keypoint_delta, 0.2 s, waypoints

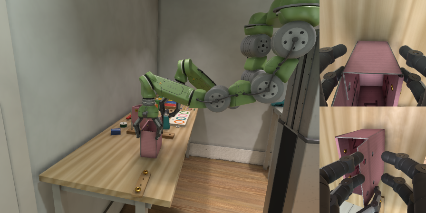R 44 296 1021, -33 94 6, 92 34 -18, 24, tips 19 -20 146, 18 20 146, -18 20 146, -18 -20 146. L -46 372 903, 0 100 0, -99 0 17, 72, tips 19 44 147, 18 -44 147, -18 -46 147, -18 46 146. Base. Camera 487, 1 25 97, 100 -2 0

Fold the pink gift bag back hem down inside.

R500500500503502498495499500t500500500i500500500m500501500r500499500 L500501500495500501504499499t500500500i500499500m500523497r500478498 B500500500
